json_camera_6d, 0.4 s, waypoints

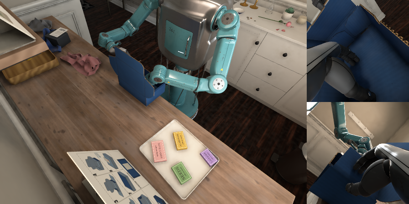R -149 -227 1020, 45 83 33, 56 3 -83, 37, tips 15 20 125, 21 71 125, 4 73 125. L -62 -70 1003, -8 64 76, 81 48 -33, 81, tips 15 3 124, 21 -94 125, 4 -94 125. Base. Camera 1575, 3 -60 -80
{"right": {"position": [-0.149, -0.227, 1.020], "rotation": [0.700, -0.556, 0.449, 0.556, 0.028, -0.831], "gripper": 0.037, "thumb": [0.015, 0.020, 0.125], "index": [0.021, 0.071, 0.125], "middle": [0.004, 0.073, 0.125]}, "left": {"position": [-0.062, -0.070, 1.003], "rotation": [0.579, -0.594, 0.559, 0.811, 0.485, -0.326], "gripper": 0.081, "thumb": [0.015, 0.003, 0.124], "index": [0.021, -0.094, 0.125], "middle": [0.004, -0.094, 0.125]}, "base": [0.000, 0.000, 0.000]}

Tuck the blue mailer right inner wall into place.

{"right": {"position": [-0.133, -0.199, 1.027], "rotation": [0.698, -0.561, 0.446, 0.632, 0.189, -0.751], "gripper": 0.047, "thumb": [0.015, 0.016, 0.125], "index": [0.021, 0.078, 0.125], "middle": [0.004, 0.079, 0.126]}, "left": {"position": [-0.061, -0.064, 1.008], "rotation": [0.580, -0.596, 0.556, 0.811, 0.486, -0.326], "gripper": 0.066, "thumb": [0.015, -0.001, 0.125], "index": [0.021, -0.093, 0.125], "middle": [0.004, -0.094, 0.125]}, "base": [0.000, 0.000, 0.000]}
